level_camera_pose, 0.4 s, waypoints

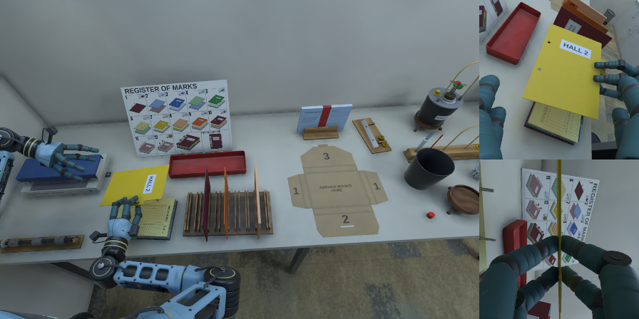R -373 734 374, -1 13 99, -15 -98 13, 0, tips 19 -5 130, 19 6 130, -19 6 131, -19 -5 131. L -518 669 478, 87 49 -6, 19 -43 -88, 112, tips 19 66 131, 19 -66 131, -19 -66 131, -19 66 131. Base. Camera 909, -3 81 58, 100 3 0
R407684343499513599485402513000t500500500i500500500m500500500r500500500 L371667369587549494519457412112t500500500i500500500m500500500r500500500 B500500500

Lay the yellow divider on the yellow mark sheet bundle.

R403703331506507600500400507000t500528480i500461464m500458461r500541462 L370667369
